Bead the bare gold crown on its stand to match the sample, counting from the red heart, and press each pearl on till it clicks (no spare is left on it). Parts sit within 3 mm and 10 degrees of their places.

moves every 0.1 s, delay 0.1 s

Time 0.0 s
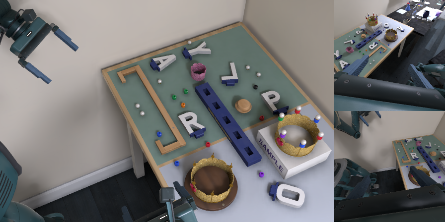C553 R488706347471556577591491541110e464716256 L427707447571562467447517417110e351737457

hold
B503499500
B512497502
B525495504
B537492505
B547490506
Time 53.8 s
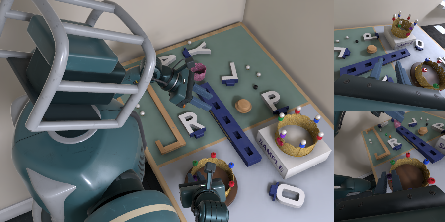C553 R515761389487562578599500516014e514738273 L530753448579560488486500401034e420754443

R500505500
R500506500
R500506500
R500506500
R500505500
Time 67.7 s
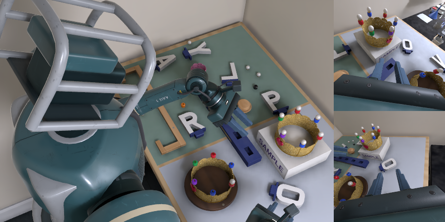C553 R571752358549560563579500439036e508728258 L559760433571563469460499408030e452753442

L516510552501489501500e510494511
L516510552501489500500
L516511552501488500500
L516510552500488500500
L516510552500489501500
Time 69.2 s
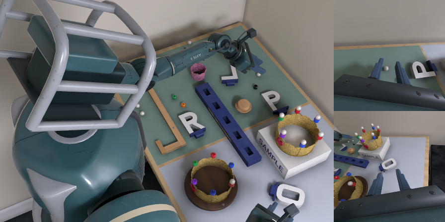C553 R571752358549560563579500439036e508729258 L581777505575565508511499401033e479731459

hold
L500501500
L500501500
hold
L500501500
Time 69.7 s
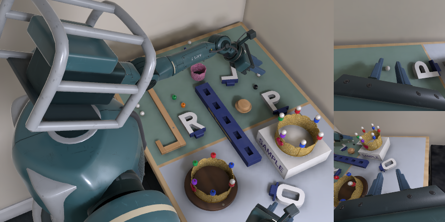C553 R571752358549560563579500439036e508729258 L582777505575565508511500401033e479730459

L500506500
L500511499
L500513499
L500512500
L500511500
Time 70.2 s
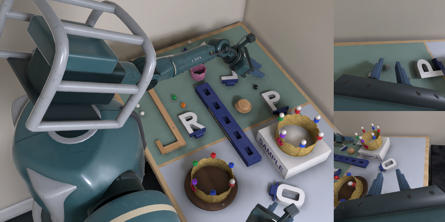C553 R571752358549560563579500439036e508729258 L582782505575565508511500401033e480729458

L500509500
L500505500
hold
hold
L500500500500500500467
hold
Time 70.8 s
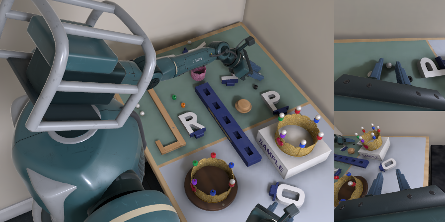C553 R571752358549560563579500439036e508729258 L582784505576565508511500401033e481729458

hold
hold
hold
hold
L500498500
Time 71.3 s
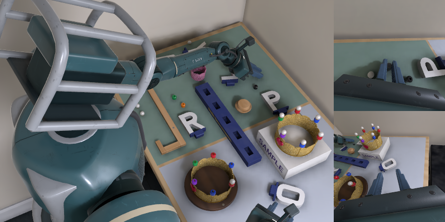C553 R571752358549560563579500439036e508729258 L582784505576565508511500401013e481729458

L500493500
L498486496
L494480486500501500500
L490478473500504500500
L484483459500507500500e471529486
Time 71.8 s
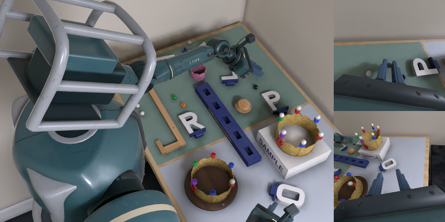C553 R571752358549560563579500439036e508729258 L578775497575565506508500400013e474736457

L480488449500510500500e470529483
L479491445500512500500
L479491445500513500500
L479491446499513500500
L479491446499512500500
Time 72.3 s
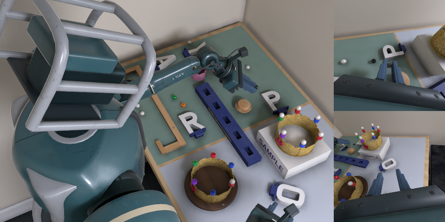C553 R571752358549560563579500439036e508728258 L568771472575565492489501401013e458748450

L480491445499512500500e479512486
L479491445499512500500e481511486
L479491446500513500500e482509487
L479491446500513500500
L479491446499512500500
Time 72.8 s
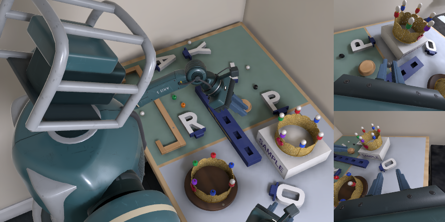C553 R571752358549560563579500439036e508728258 L555765441571565475466500406013e448753443

L479491446499512500500
L479491446500512500500
L478491446500512500500e490505487
L478491446500512500500e492505486
L478490446499513500500e494504487
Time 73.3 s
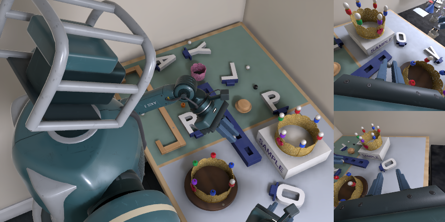C553 R571753358549560563579500439036e508729258 L545761416565565462449500414013e441756437

L478490447499512500500
L478490447500512500500
L478491447500512500500
L479491450500511500500
L481493455499510500500e500503484
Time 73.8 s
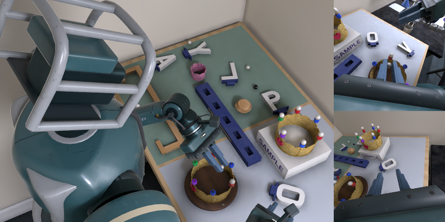C553 R571752358549560563579500439036e508728258 L533756388556565449432500427013e439758430

L485498465500507500500e498502485
L492506480
L498509493500501500500
L500507500
hold
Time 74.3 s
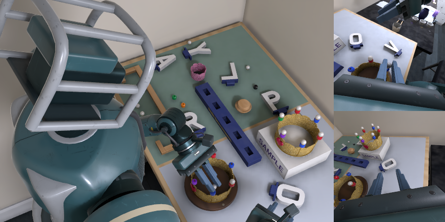C553 R571752358549560563579500439036e508728258 L529758378552565445427500432013e438758427

hold
L500500500
L500501500
L500503500
L500504500
L500504500
L500504500
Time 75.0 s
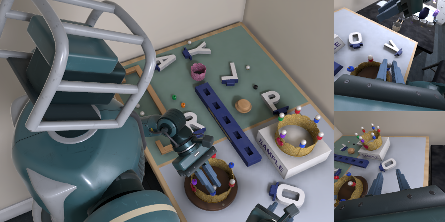C553 R571752358549560563579500439036e508728258 L529759378552565445427500431013e437758427

L500504500
L500504500
L500504500
L500504500
L500503500
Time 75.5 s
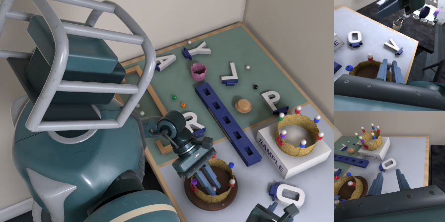C553 R571752358549560563579500439036e508728258 L529761378552565445427500431013e436758427

L500503500
L500503500
hold
hold
hold
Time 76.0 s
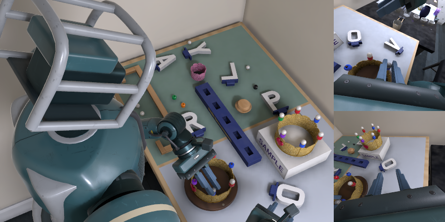C553 R571752358549560563579500439036e508728258 L529762378552565445427500431013e435758427

L500502500
L500505500
L500507500
L500509500
L500511501
L500513501
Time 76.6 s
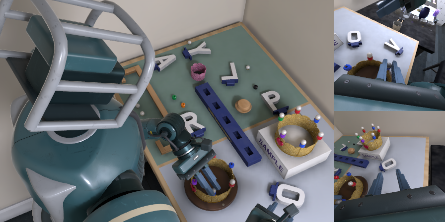C553 R571752358549560563579500439036e508728258 L529763378553563444427501431013e434758427

L500513501
hold
L500511501
L500509501
L500507501
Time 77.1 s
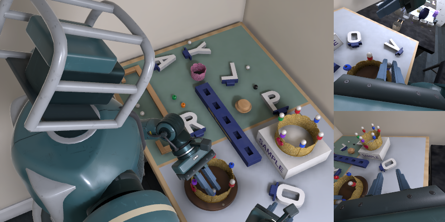C553 R571752358549560563579500439036e508729258 L529763378553564444427501431013e434758428

L500505501
hold
hold
L500500500500500500500
hold
hold
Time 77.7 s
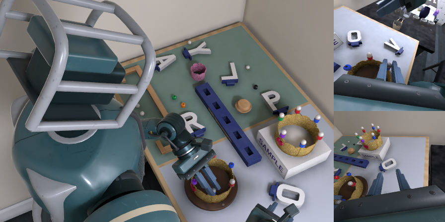C553 R571752358549560563579500439036e508729258 L529763378553564444427500431013e434758428

hold
L500500500500500500517
hold
hold
hold
hold
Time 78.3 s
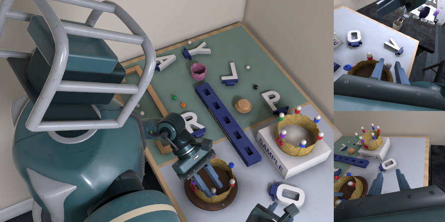C553 R571752358549560563579500439036e508728258 L529763378553564444427500431030e434758428

L500498500
L500495501501500501500
L502486507
L505479514
L510485529500496500500
L514498543500491500500
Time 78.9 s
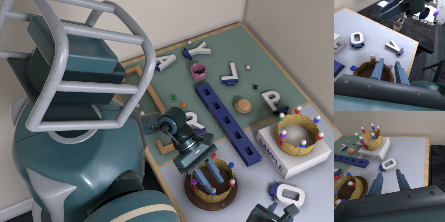C553 R571752358549560563579500439036e508728258 L530756382553565445428500431030e439758431

L517506551499489499500e494498514
L518508553499489499500e495498512
L517509553500488499500
L517508553500488499500
L517508553500488499500
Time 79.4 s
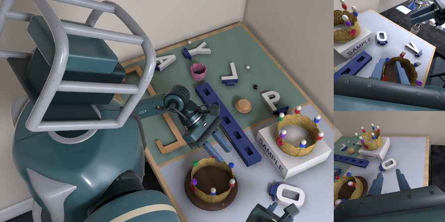C553 R571752358549560563579500439036e508729258 L539759409563564456443500418030e437756438

L518508553500488500500
L518508553500488500500e506497509
L517507553500488499503e506497508
L516507553500488499500e507497509
L516508554500488499500e509496510
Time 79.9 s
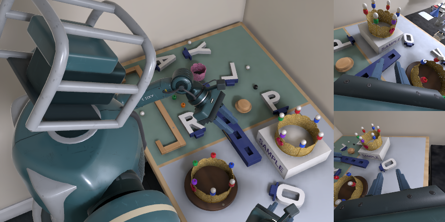C553 R571752358549560563579500439036e508729258 L550764440572563472464500407033e440754444

L517508553500488499500e512495509
L517508553500488499500e514494509
L517507553501489499500e515494510
L516507553501489499500
L516507553500488500500
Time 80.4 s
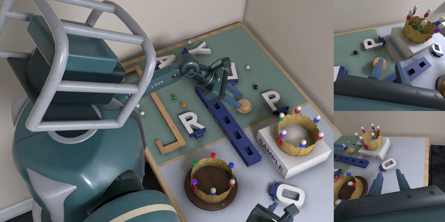C553 R571753358549560563579500439036e508729258 L559768468578562488484501401033e448751449

L516508553500488500500
L516508553500488499500
L516507553500488499500
L516507553500488499500
L516507553500488499500
